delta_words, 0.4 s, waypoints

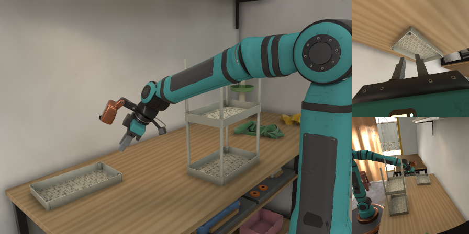R -204 370 1016, -59 79 13, 6 21 -98, 27. Base. Camera 518, -1 26 97, 100 4 0

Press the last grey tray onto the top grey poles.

R left 28 down 30 near 7 tipnear 7 ccw 26 tipright 6 B500500500
